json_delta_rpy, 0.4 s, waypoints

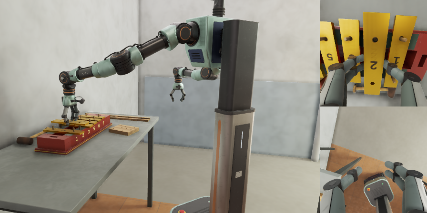R 645 -167 881, 12 -8 -99, -35 -94 3, 51, tips 0 -35 146, 12 33 146, -12 33 147. L 358 726 873, 4 0 -100, -73 68 -3, 38, tips 0 28 145, 12 -27 147, -12 -27 147. Base. Camera -965 973 1222, 84 -51 -20, -52 -86 2

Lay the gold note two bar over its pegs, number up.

{"right": {"position": {"x": 0.2, "y": -1.4, "z": -0.4}, "rotation": {"roll": -0.1, "pitch": 0.2, "yaw": 0.0}, "thumb": {"thumb_x": 0.0, "thumb_y": 0.3, "thumb_z": 0.0}, "index": {"index_x": 0.0, "index_y": -0.1, "index_z": 0.1}, "middle": {"middle_x": 0.0, "middle_y": -0.2, "middle_z": 0.0}}, "left": {"position": {"x": -0.1, "y": -0.1, "z": -8.0}, "rotation": {"roll": 0.2, "pitch": -0.1, "yaw": 0.0}, "grip": 0.18, "thumb": {"thumb_x": 0.0, "thumb_y": -25.6, "thumb_z": -9.8}, "index": {"index_x": 0.0, "index_y": 18.9, "index_z": -5.9}, "middle": {"middle_x": 0.0, "middle_y": 20.1, "middle_z": -6.2}}, "base": {"forward": -0.1, "left": -0.2, "turn_left": -0.1}}
